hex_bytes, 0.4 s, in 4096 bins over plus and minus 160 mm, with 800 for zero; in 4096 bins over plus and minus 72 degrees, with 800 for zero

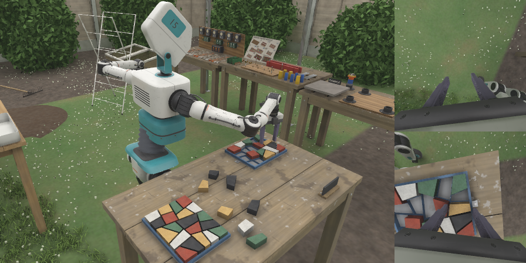R 423 827 1468, 0 100 0, 93 0 36, 77. L -410 803 2065, 0 100 1, 91 0 -42, 68. Base. Camera 873, 1 47 88, 100 -1 0

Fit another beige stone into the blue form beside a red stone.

7FE7F576D80080080065080080080080080080078B800800800
